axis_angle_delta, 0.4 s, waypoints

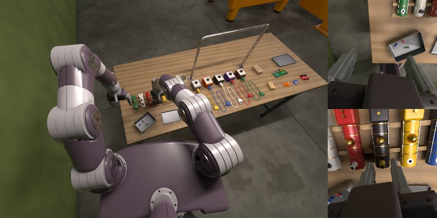R 571 -25 75, 11 4 -99, 30 -95 0, 32. L 461 202 238, 0 0 -100, 0 -100 0, 94. Camera 9 -7 957, 47 -6 -88, -12 -99 0

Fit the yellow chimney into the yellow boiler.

right position: -0.1 0.1 -0.6; rotation: 0.32 -0.95 0.06 0.1
left position: 0.0 0.0 0.0
